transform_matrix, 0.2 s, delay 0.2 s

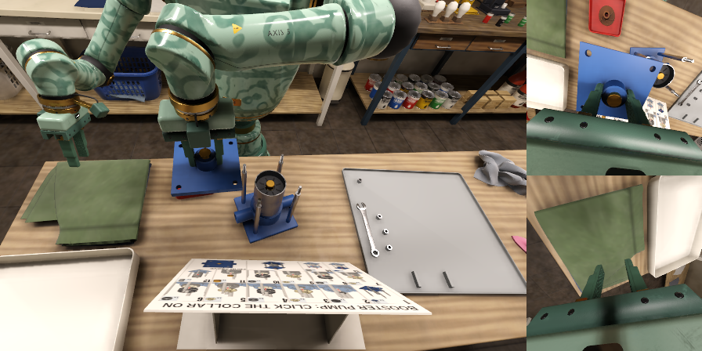R 446 -317 171, 34 -2 -94, 91 25 33, 38. L 484 26 295, -1 0 -100, -29 96 0, 39. Base. Camera 770 148 660, -59 -2 -81, -14 99 8
right matrix: -0.224 0.913 0.341 0.446 0.969 0.245 -0.021 -0.317 -0.103 0.326 -0.940 0.171; gripper: 0.038
left matrix: -0.956 -0.295 -0.005 0.484 -0.295 0.956 0.003 0.026 0.004 0.004 -1.000 0.295; gripper: 0.039
base: 0.000 0.000 0.000

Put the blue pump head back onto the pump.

right matrix: -0.223 0.913 0.341 0.445 0.969 0.246 -0.023 -0.315 -0.105 0.326 -0.940 0.172
left matrix: -0.904 -0.427 -0.011 0.461 -0.427 0.904 0.000 0.119 0.010 0.004 -1.000 0.261; gripper: 0.000
